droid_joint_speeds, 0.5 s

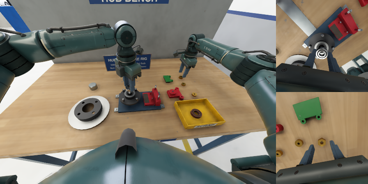R joints 88 34 -88 42 -92 90 -82, 620 -364 41, 0 0 -100, 100 0 0, 49. L joints 101 16 -90 94 101 -93 24, 429 5 124, 0 0 -100, -81 -59 0, 35. Torso joints 343. Base. Head -5 46. Camera 110 -7 412, 69 -6 -72, -9 -100 0

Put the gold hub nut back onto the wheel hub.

[-0.05, 0.00, 0.00, 0.00, -0.01, -0.05, 0.37, 0.55, -0.06, 0.00, -0.03, 0.01, -0.06, 0.05, -0.07, 0.78, 0.000, 0.000, 0.000, 0.000, 0.00, 0.00]
